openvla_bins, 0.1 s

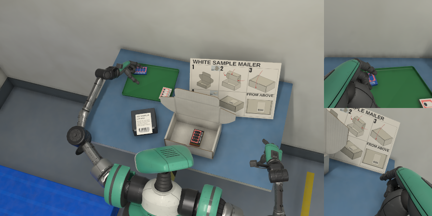R 441 199 1709, -15 19 97, 30 -93 23, 72, tips 15 -12 123, 15 106 124, 6 44 74, -10 40 66, -21 39 60. L -122 -179 2034, 74 42 52, -14 86 -49, 59, tips 15 4 124, 15 -97 125, 6 -43 74, -10 -40 66, -22 -39 60. Base. Camera 1716, -10 -51 -85

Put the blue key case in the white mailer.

128 128 128 128 128 128 190 128 128 128 128 128 128 128 128 128 128 128 128 128 128 128 123 118 136 128 129 127 159 128 128 128 128 128 128 128 128 128 128 128 128 128 128 128 128 128 128
